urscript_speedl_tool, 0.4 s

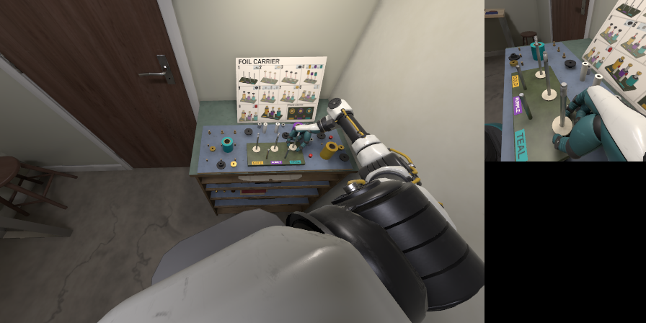R 239 630 463, -35 83 -43, -78 0 62, 19, tips 15 23 124, 15 70 125, 7 44 67, -10 42 60, -22 40 54. Base. Camera 672, 0 86 52, 100 0 0

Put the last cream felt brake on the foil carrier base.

speedl(in_tool([0.001, 0.001, -0.002, 0.00, 0.00, 0.00]), a=5)
rq_move(213)
set_thumb([0.001, -0.008, 0.002])
set_index([0.000, 0.006, 0.001])
set_middle([0.000, 0.000, 0.000])
set_ring([0.000, 0.000, 0.000])
set_little([0.000, 0.000, 0.000])
set_base([0.000, 0.000, 0.000])
